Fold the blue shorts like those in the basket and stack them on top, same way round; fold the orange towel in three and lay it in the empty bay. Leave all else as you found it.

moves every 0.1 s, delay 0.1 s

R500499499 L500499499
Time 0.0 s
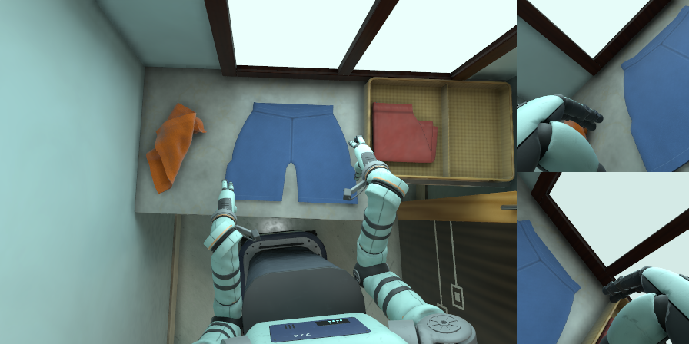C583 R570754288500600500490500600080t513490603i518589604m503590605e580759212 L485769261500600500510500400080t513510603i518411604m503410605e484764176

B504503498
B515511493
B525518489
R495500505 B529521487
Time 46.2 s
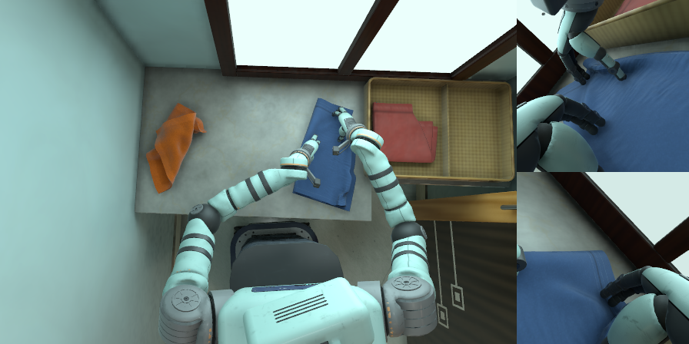C583 R570808324490599499486499599074t513496605i518583605m503583605e611771235 L547808301509599495454500411074t513504605i518417605m504418605e467765246

L500499499
L500500499
hold
L499500499
hold
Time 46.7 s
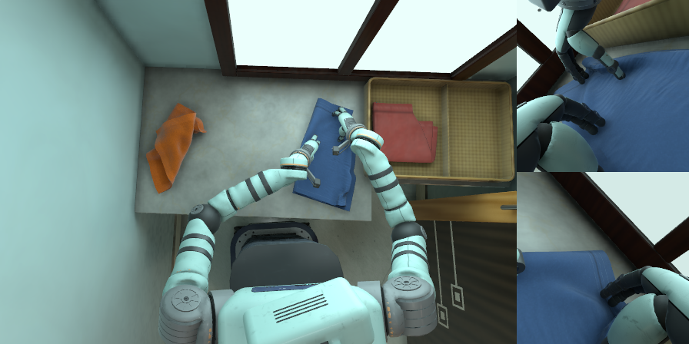C583 R570808324490599499486499599074t513496605i518583605m503583605e611771235 L547808301510599495454500411074t513504605i518417605m504418605e467765246

hold
hold
R502499499500501499500m500499500 Lm500499501
R504498498500502498500 L500500499
R506498497500503498500
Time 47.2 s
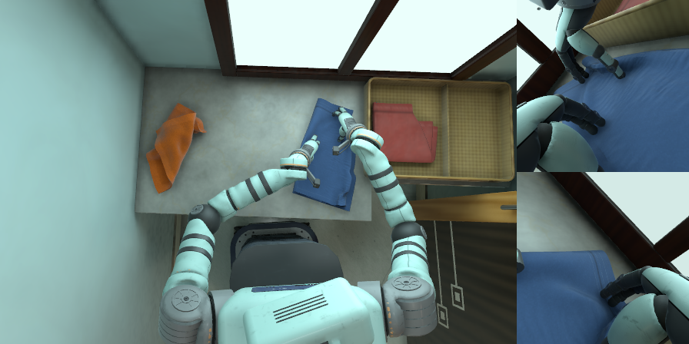C583 R571808324491600499487499599074t513496605i518583605m503583605e611772234 L547809301510599495454500411074t513504605i518417605m504417605e467765246

R508498497500504497500 L499500499
R509498497500504497500 L499501499
R509498497500504497500
R509498497500504497500m500501500
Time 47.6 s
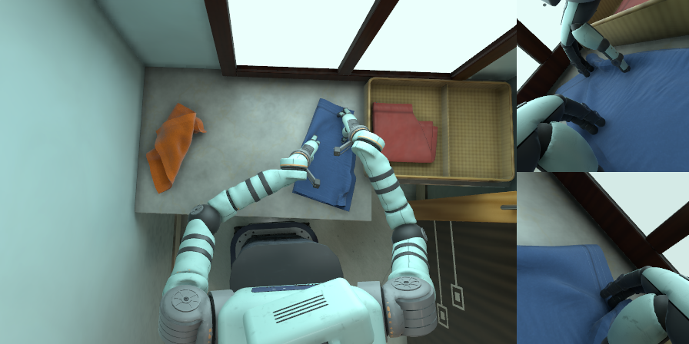C583 R575808322494600500492500600074t513496605i518583605m503582605e612772233 L547809301510599496454500411074t513504605i518417605m504417606e467765246

R509498497500504497500
R509498497500503498500 Lm500501500
R509499497500503498500
R507499497500502498500
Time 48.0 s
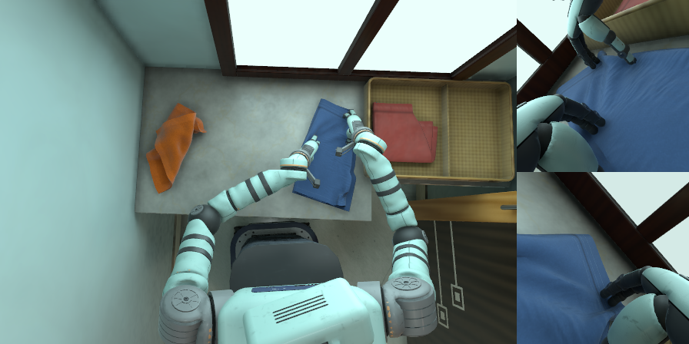C583 R579807321498600500498500600074t513496605i518583605m504583605e612772231 L547809301510599496454501411074t513504605i518417605m504417605e467765246

R504498498500501499500
R502498498500501499500m500499500
hold
hold
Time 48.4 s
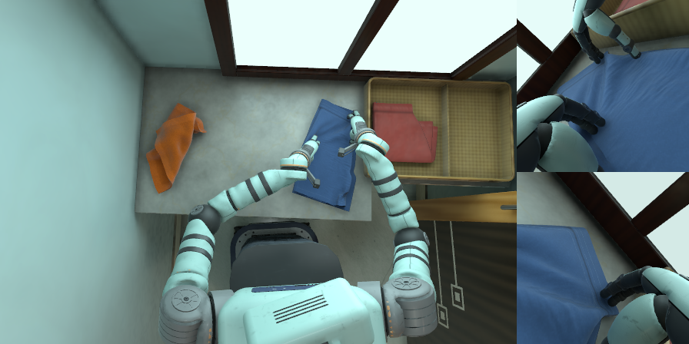C583 R581807321500600500500500600074t513496605i518583605m504583605e613773231 L547809301510599496454501411074t513504605i518417605m504417605e467765246

hold
R499492499 Lt500501499
R498485497500501502500
R495485487500503504500 Lm499501500
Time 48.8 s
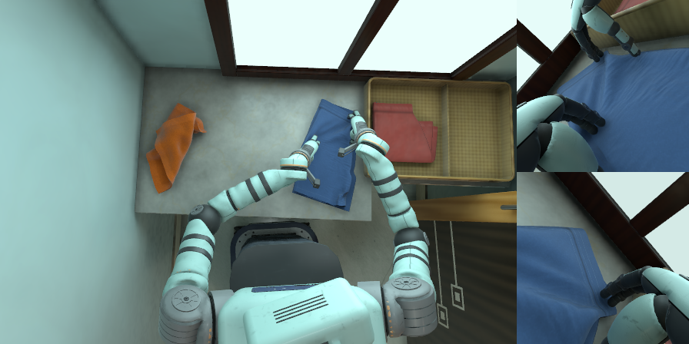C583 R581805320499600500500500600074t513496605i518583605m504582605e613772231 L547809301510599496454500411074t513504604i518417605m504417605e467765246

R493489477500505504500
R493493471500505504500
R493496468500504504500 Lt500499501
R493498468500503504500
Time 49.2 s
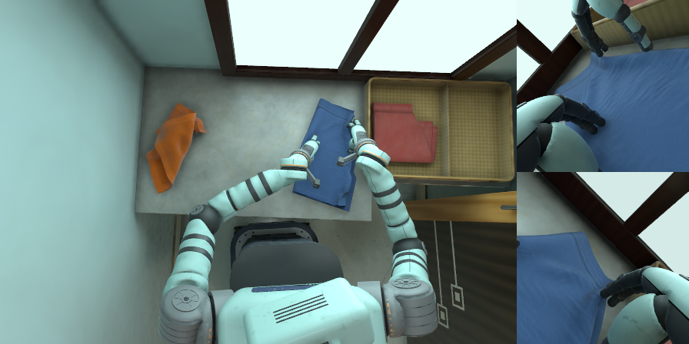C583 R578802309492600501507500600074t513496605i518583605m504582605e612776221 L547809301510599496454500411075t513505604i517417605m503417605e467765246

R493499468500503503500 Lm500501501
R494502469499502503500
R495506472499502502500 L499501499
R496510479
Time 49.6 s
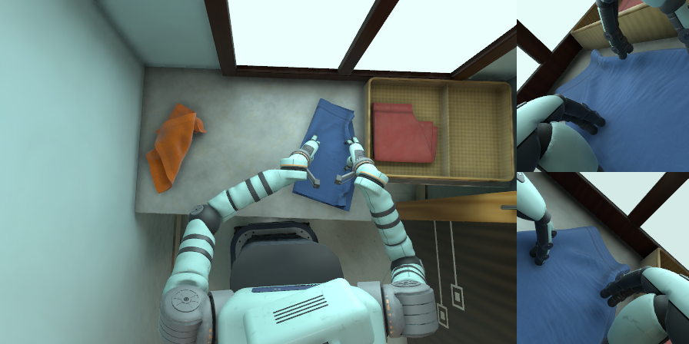C583 R575804294488599501511500599074t513496605i518583605m504582605e611779208 L547809301510599496454501411074t513504605i517417605m503417605e467765246

R498511487500500500500
R499506494
hold
R499499499 Lm500502500
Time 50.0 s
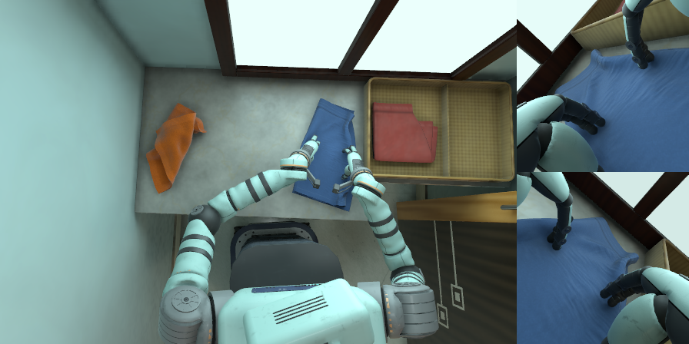C583 R575807292488599501511501599074t513496605i518583605m504582605e612779204 L547809301510599496454501411074t513504605i517417605m503417605e467765246

hold
R500499499 L499500499
R500503499
R499506499 L499501499m501502501
R499506499
R499505499
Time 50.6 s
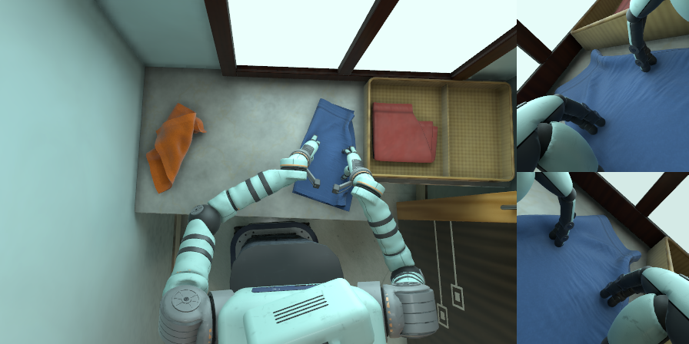C583 R575809292488599501511500599074t513496605i518583605m504583605e612779203 L547809301510599496454501411074t513504605i517417605m504417605e467765246

hold
Rm500500501
R500502500 Lt500501499
R499501500 Lm500502500
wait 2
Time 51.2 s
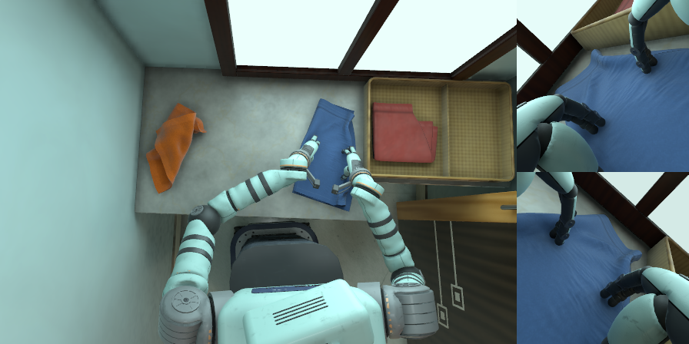C583 R575809292488599502511500599074t513496605i518583605m503582605e612779203 L547809301510599496454501411074t513504604i517417605m504417605e467765246

R500502499 Lm499502501
Lt500500501
hold
Lm500503501
Rt500502500i500496501m500497501 Lt500497500i500503500m500504500
Rt500505500i500494500m500495500 Lt500496500i500505500m500505500
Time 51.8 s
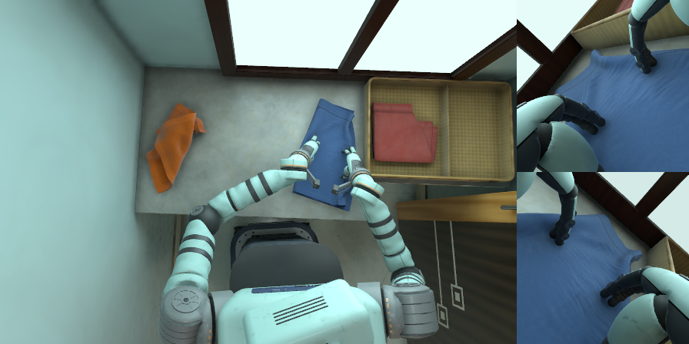C583 R575809292488599502511499599073t513496605i518582605m504582605e612779203 L547809301510599496454501411073t513504605i517418605m503417605e467765246

hold
R499501499t500505500i500496500m500494500 Lt500496500i500504500m500505500
Rt500505500i500495500m500494501 Lt500496500i500505500m500505500
R499502499t500505500i500495500m500494501 Lt500496500m500506500
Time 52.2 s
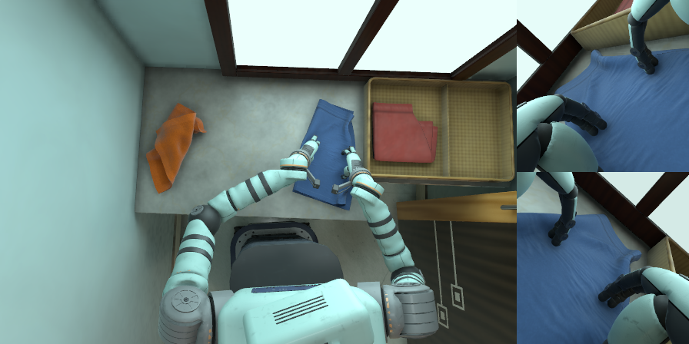C583 R575809292488599502511500599064t513500604i518576605m504579605e612779203 L547809301510599496454501411065t513500605i517424605m504420605e467765246

Rt500505500i500495500m500494501 Lt500495500i500505500
Rt500505500i500495500 Li500505500m500506501
Rt500505500i500495500m500495500 L500502500t500495500i500505500
R500502499t500505500i500495500m500495500 Lt500495500i500505500m500505501
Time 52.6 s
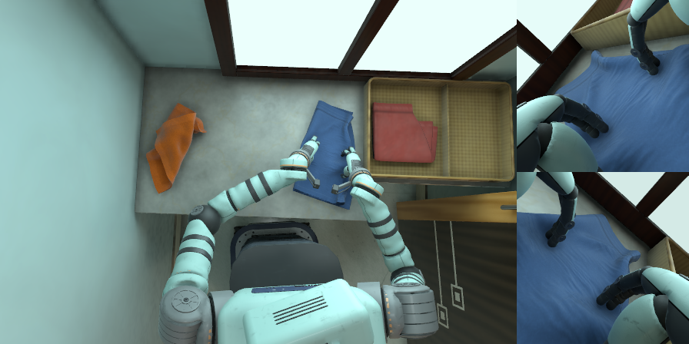C583 R575809292488599502511500599055t512505604i518569605m504576605e612779203 L548809301510599496454501411056t513496605i517430605m504425605e467765246

Rt500506500i500495500m500495500 L499501499i500505500m500505500
Ri500495500m499495501 Lt500495500i500505500m500505500
Rt500505500i500495500m499495501 Lt500495500i500505500m500505500
Rt500505500i500495500m499495501 Lt500495500i500505500m499505500
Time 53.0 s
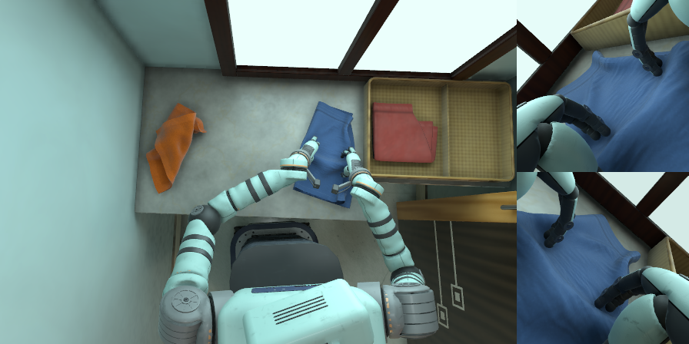C583 R575809292488599502511500599046t512509604i518564605m504572605e612779204 L547809301510599496454501411047t513492605i517435605m504428605e467765246

Rt500505500i500495500m500495500 L499502499t500495500i500505500
Rt500505500i500495500m500495500 Lt500495500i500505500m499505501
Rt500505500i500494500 Li500506500
Ri500494500m499495501 Lt500495500i500506500m500505501
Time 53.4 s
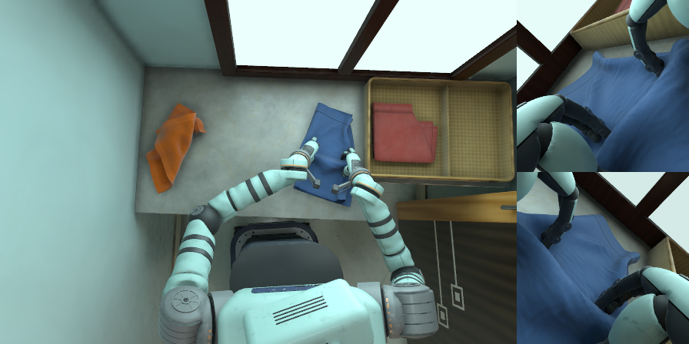C583 R575809292488599502511500599039t513512604i518559606m504569605e612779204 L548809300510599496454501411040t513488605i517440606m504432605e467765246

Rt500504500i499494500 Li500506500m500505500
Rt500505500i499493499m499496500 L498502500t500495500i500507500m500505500
Ri500493499m499495500 Lt500495500i500507500m499505500
Rt500505500i500493499 Lt500495500i500508499m499505500
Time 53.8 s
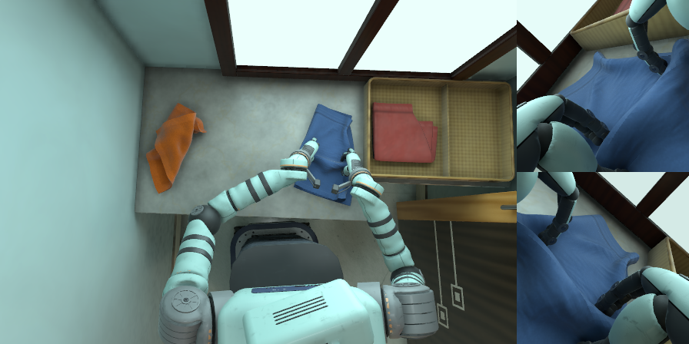C583 R575809292488599501511500599029t513516605i518552605m504563605e612779204 L548809300510599495454501411029t513484605i518447606m504437605e467765246

Rt500505500i500495500m500496501 Lt500495500i500508499m499505500
Rt500505500i500495500m500496501 L498501500t500495499i500508499m500504500
Rt500506500i500494500m500496501 Lt500494500i500507500m500504501
Rt500506500i500494500m499496501 L499502500i500507500m500504501
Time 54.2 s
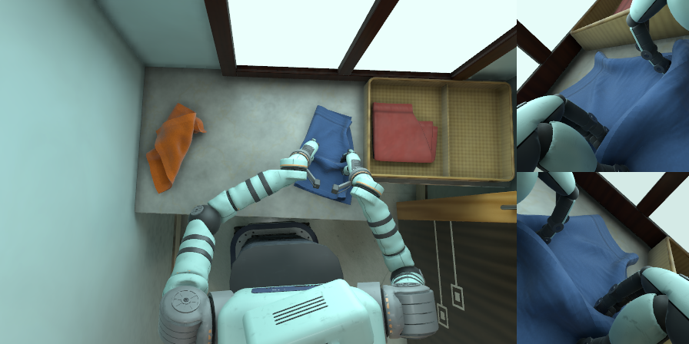C583 R575809292488599501511500599021t513520605i518547606m504559605e612779204 L547809301510599495454500411019t513480605i518453607m504442605e467765246

Rt500506500i500493499m499495500 Lt499495500i500508498m500504500
Rt500507500i500492498m499495500 Lt499494500i500508498m500505500
Rt500507499m500495500 Lt500492499i500504499m499505500
R501502499t500503499i499497499m500495500 Lt500497499m499504500
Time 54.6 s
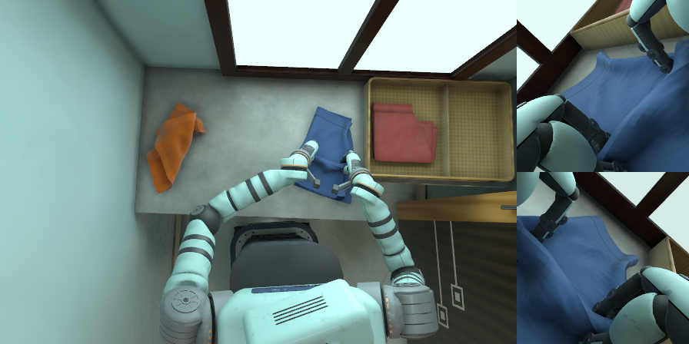C583 R575809292488599501511500599014t513522605i519543606m504555605e612779204 L548809300510599495454500411014t513479605i519458606m504447605e467765246

Ri499499499m500495500 Lm500505500
Rm500495500 Li499503499m500505500
Rt500503499m500499500 Lm500505500
R500502498t501516496i499490497m500497499 Lt500489498i499507497m500502499
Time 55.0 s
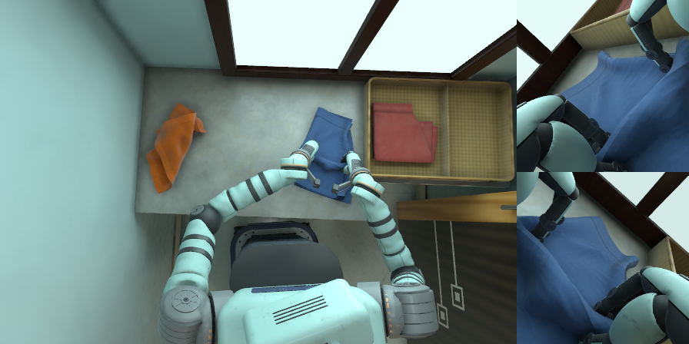C583 R575809292488599501511500599013t513521605i518544605m504552605e612779204 L548809301510599495454500411013t513480605i518458605m503450606e467765246

Rt502528490i498482492m500493497 L498501499t502476493i498515493m500505497
Rt504535484i497477487m500489495 Lt504466486i497522488m500509495
Rt504533484i497477487 L499502500t504465483i496524486m500509495
Ri497476487m500493497 L499502500m501508497
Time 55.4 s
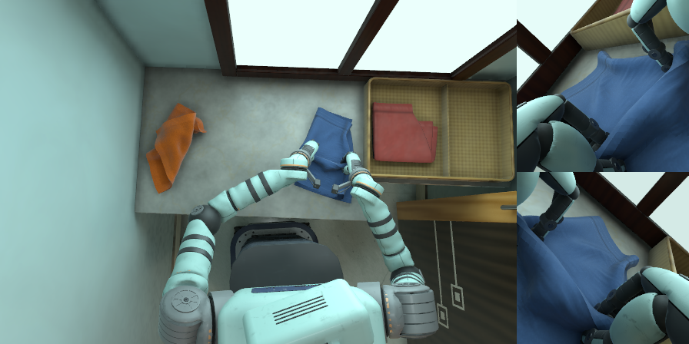C583 R575809292488599501511500599005t513527604i518543606m504547603e612779204 L548809300510599495454500411005t513475604i518459605m503455602e467765246

R500502499t504533483 Lt504466483i496525485
Ri497475486m500492497 Lt504465483
Rt504534483i496475485m500491496 Lm500507497
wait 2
Lt504464482
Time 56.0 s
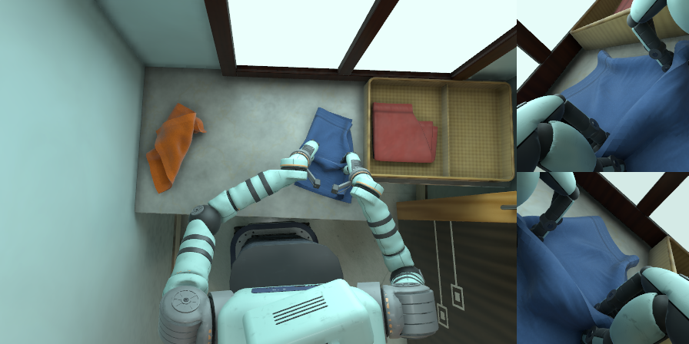C583 R575809292488599501511500599004t513527604i518542606m503547604e611779204 L548809300510599495454500411004t513475604i518459605m504456603e467765246

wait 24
R501496499501500500500 L499495500501500500500
R501489499 L498488500502499500500
R500480500502499499500 L498479499502499500500
R500472500503499499500 L499472499503499499500m500507497
